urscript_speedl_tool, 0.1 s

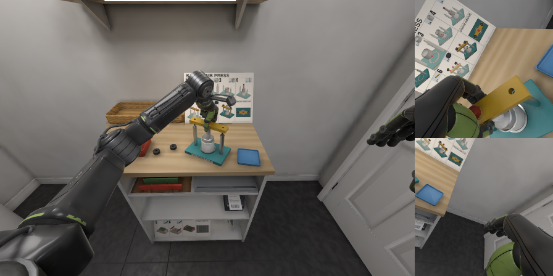R 333 192 192, 0 100 0, 30 0 95, 96, tips 15 -12 123, 21 106 124, 4 106 125, -13 107 122, -28 104 102. L 3 349 543, -16 99 -4, -41 -10 -91, 16, tips 15 -31 124, 24 -62 125, 6 -60 125, -10 -43 56, -22 -41 51. Camera 495, 0 60 80, 100 0 0

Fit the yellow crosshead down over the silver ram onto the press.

speedl(in_tool([0.000, 0.000, 0.000, 0.00, 0.00, 0.00]), a=5) # right
rq_move(0) # right
set_thumb([0.000, 0.000, 0.000]) # right
set_index([0.000, 0.000, 0.000]) # right
set_middle([0.000, 0.000, 0.000]) # right
set_ring([0.000, 0.000, 0.000]) # right
set_little([0.000, 0.000, 0.000]) # right
speedl(in_tool([0.000, 0.000, 0.000, 0.00, 0.00, 0.00]), a=5) # left
rq_move(217) # left
set_thumb([0.000, 0.061, 0.010]) # left
set_index([0.010, -0.040, 0.010]) # left
set_middle([0.000, -0.020, -0.001]) # left
set_ring([0.000, 0.000, 0.000]) # left
set_little([0.000, 0.000, 0.000]) # left
